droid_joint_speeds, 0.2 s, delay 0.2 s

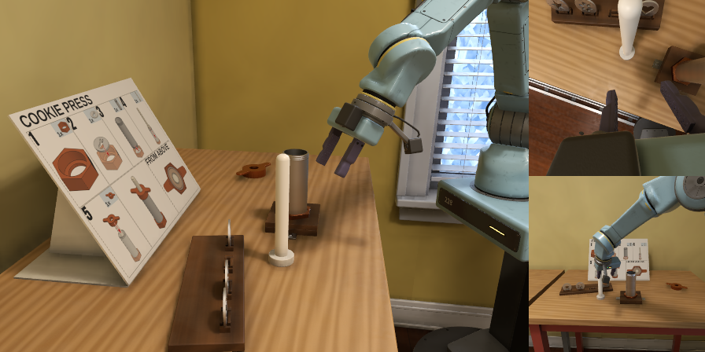R joints -36 33 -11 89 -18 37 19, 633 272 1027, 48 4 -87, 11 -99 1, 56. Torso joints 502. Base. Camera 918 922 1256, -23 -92 -33, -97 24 0

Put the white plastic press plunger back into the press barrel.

[0.07, 0.20, -0.03, -0.22, 0.01, -0.19, 0.03, 0.42, 0.000, 0.000, 0.000, 0.00]
